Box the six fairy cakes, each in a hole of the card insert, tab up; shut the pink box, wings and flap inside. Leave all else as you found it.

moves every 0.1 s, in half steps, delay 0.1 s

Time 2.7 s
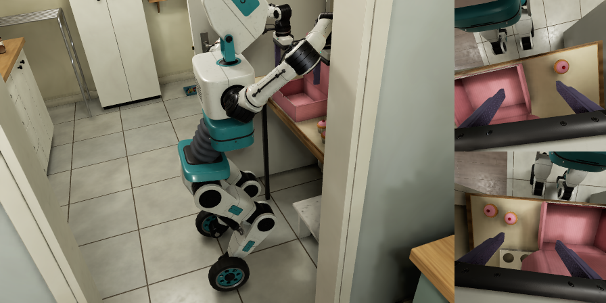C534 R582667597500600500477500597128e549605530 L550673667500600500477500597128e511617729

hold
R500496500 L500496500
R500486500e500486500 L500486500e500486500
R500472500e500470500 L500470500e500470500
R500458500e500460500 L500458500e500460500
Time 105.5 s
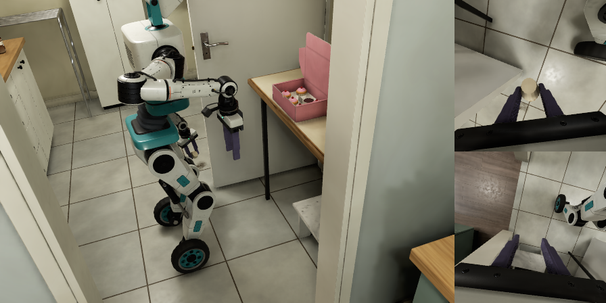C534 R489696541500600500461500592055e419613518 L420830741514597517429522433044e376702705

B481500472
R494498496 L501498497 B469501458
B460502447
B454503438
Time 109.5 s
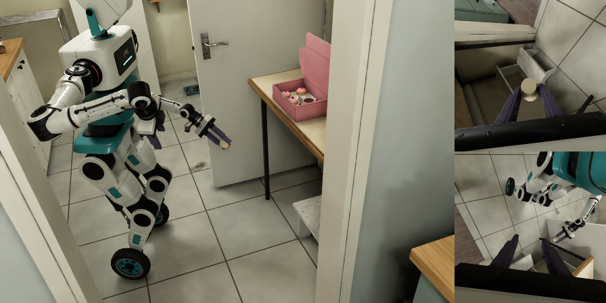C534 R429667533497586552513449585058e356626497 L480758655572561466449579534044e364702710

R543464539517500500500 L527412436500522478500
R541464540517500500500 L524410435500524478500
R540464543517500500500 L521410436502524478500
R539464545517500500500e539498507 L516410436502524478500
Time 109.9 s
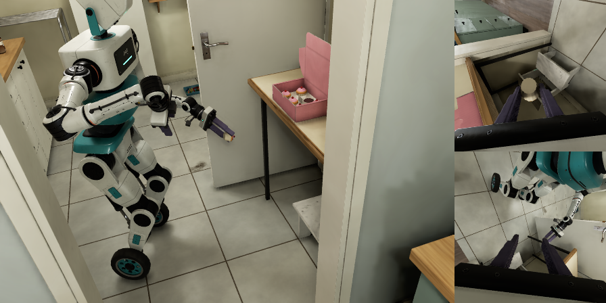C534 R438659542497578562513439578058e367628498 L486738641574549454470585542044e372701713

R538464543517500500500e535496508 L511410434501526476500
R538464543517500500500 L505410434503526475500
R537464546519500499500 L498410434506526476500
R537462546519500499500 L494410434506526476500e557482515
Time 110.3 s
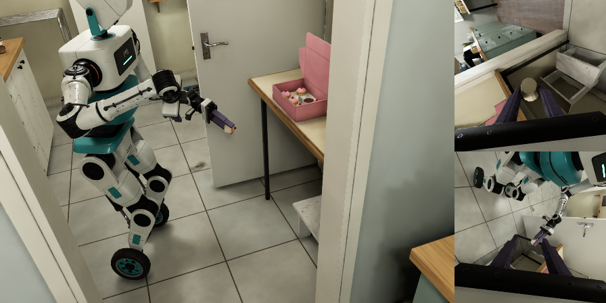C534 R446651552496569572513429569058e376627500 L488719627572537441494587548044e382699716

R534462545518500502500 L490410435503526475500
R534464543517502500500 L484410436505528474500
R529468536515502499500 L479412435505528474500
R516482520509500501500 L476416436506528476500
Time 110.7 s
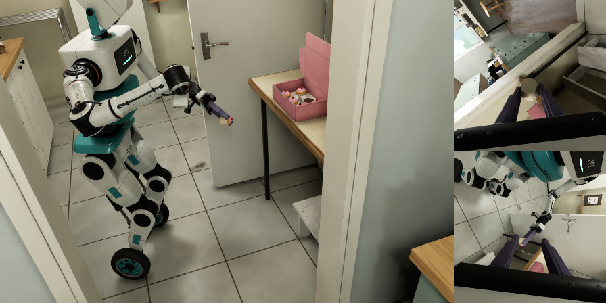C534 R454643562496559580513421559058e385628503 L485699612565527429521583551044e394695718

R505494507 L473420442508528476500
L470424443508526476500
L466428445508526476500
L463432448510528475500
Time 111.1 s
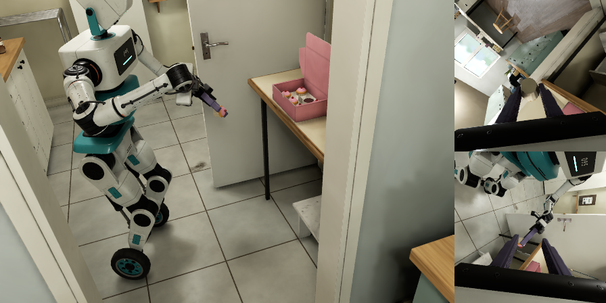C534 R455641564496557582514419557058e387628504 L479682599554521419545574549044e407689718

L462436450510528475500
L459440454510528477500
L455442455510528477500e562442495
L452448458510526477500e557440493
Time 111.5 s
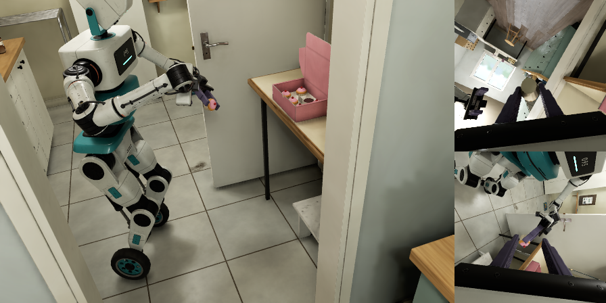C534 R455641563496557582514419557058e387628504 L470668588540519410568559543044e421679717

L450450459510526477500
L450450459510528477500
L453454460510526477500
L459460466509522479500
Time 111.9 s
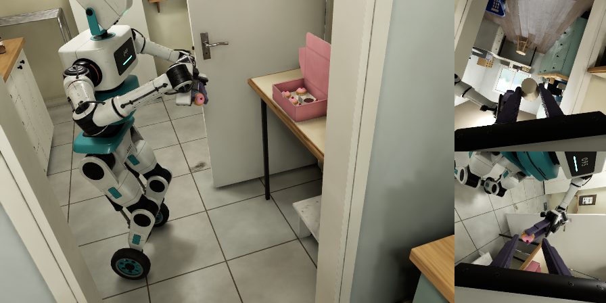C534 R455641563496557582514419557058e387628504 L460657579525521405585542532044e433666715

L467468474507518485500
L482482486503512492500
L494494496501504497500
hold
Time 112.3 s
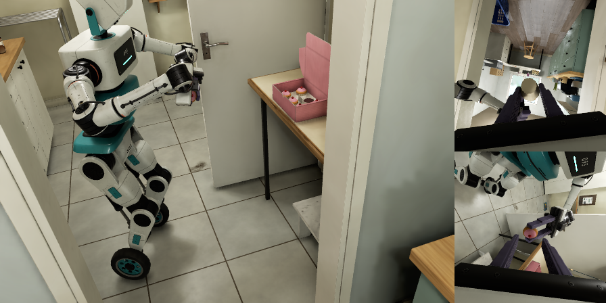C534 R455641563496557582514419557058e387628504 L454651574517523404592532524044e439656711

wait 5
L502500499
hold
hold
hold
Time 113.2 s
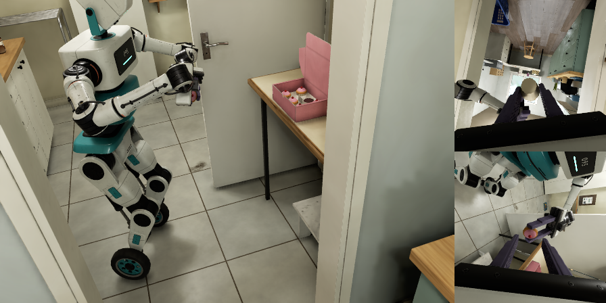C534 R455641563496557582514419557058e387628504 L454651574517523404592532524044e439656711

R499510515
R501522530502500499500
R499528537
R499526537503502501500
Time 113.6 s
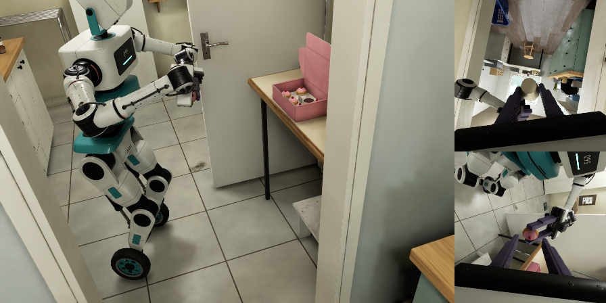C534 R455644568496557582514419557058e387629504 L454651574517523404592532524044e439656711

R500522532
R499516526
R500516522
R500516522
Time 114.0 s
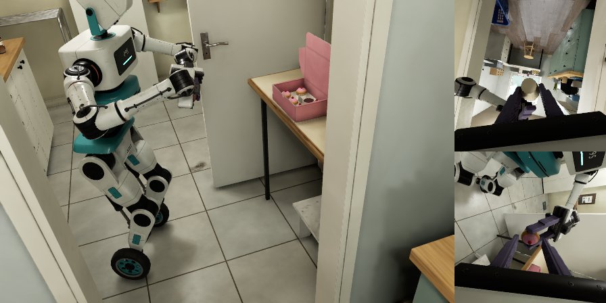C534 R454649574496556583515418556058e386631504 L454651574517523404592532524044e439656711

R500514522
R497512520
R499508513
hold
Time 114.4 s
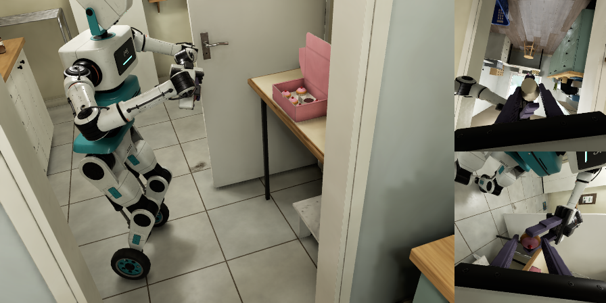C534 R454652579496556583515418556058e386633504 L454651574517523404592532524044e439656711

hold
R500500500502500499484
hold
hold
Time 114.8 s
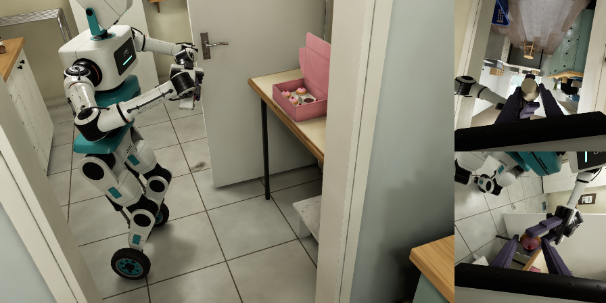C534 R454652579496555583515418555058e386633504 L454651574517523404592532524044e439656711

hold
hold
hold
hold
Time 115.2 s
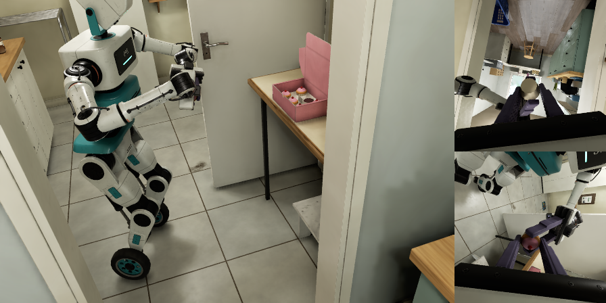C534 R454652579496555583514418555045e386633504 L454651574517523404592532524045e439656711

L500500500500500500496
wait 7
R502500499
hold
hold
hold
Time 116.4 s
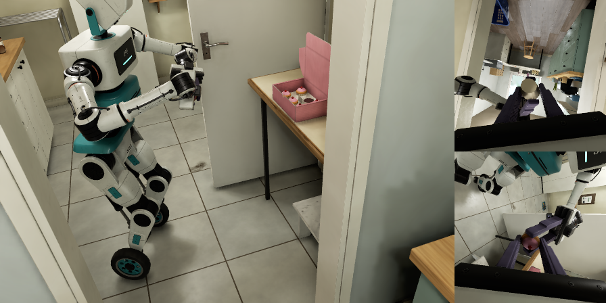C534 R454652579496555583514418555045e386633504 L454651574517523404591532524044e439656711

L498498501500500500514
hold
hold
hold
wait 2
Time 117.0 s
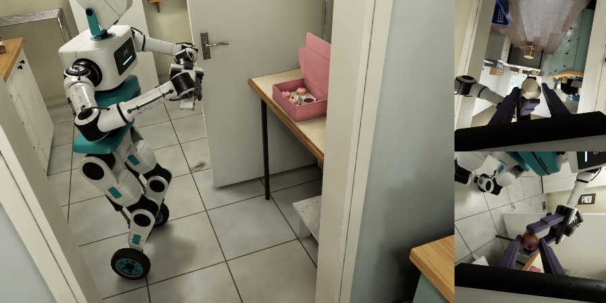C534 R454652579496555583514418555043e386633504 L454651574517523404592532524058e439656711

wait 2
L497496520
L493490543
L491488555
L491488555500500500497
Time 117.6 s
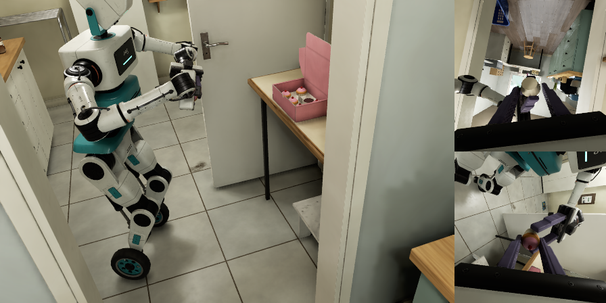C534 R454652579496555583514418555043e386633504 L453650579517523404591532524058e438655716

L494490556503500501500
L497498559506496504500
L509514563515488511500
R500500500497500499500 L520532563522480519500e490472536
